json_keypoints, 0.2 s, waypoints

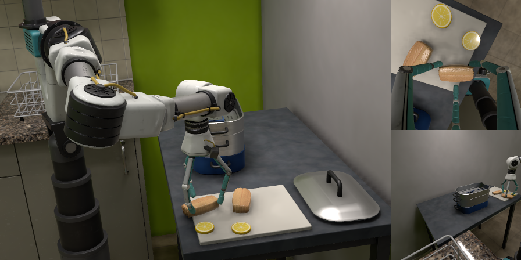R 251 -399 881, 0 0 -100, -88 48 0, 80, tips 0 -47 199, 40 23 199, -40 23 199. Base. Camera -255 -1407 1527, 41 83 -37, 88 -47 -7
{"arm": {"points": [251.2, -399.5, 1001.3, 295.0, -423.1, 881.2, 207.3, -375.4, 881.4], "thumb": [0.0, -46.5, 199.5], "index": [40.0, 22.8, 199.2], "middle": [-40.2, 23.2, 199.1]}, "base": [0.0, 0.0, 0.000]}

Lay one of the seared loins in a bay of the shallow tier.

{"arm": {"points": [251.7, -399.6, 993.9, 292.6, -421.6, 873.9, 211.0, -377.1, 873.9], "thumb": [0.0, -41.0, 199.5], "index": [35.5, 20.3, 199.2], "middle": [-35.7, 20.7, 199.1]}}
